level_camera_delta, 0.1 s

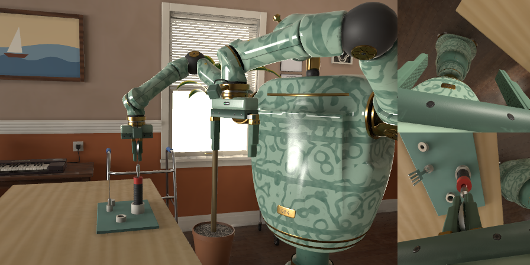R -220 217 1198, 2 100 1, 96 -3 26, 7. L 83 116 784, 0 100 0, -64 0 77, 110. Base. Camera 432, 0 10 99, 100 -2 0

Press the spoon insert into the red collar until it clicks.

R500515501500500500493 L500500500 B500500500
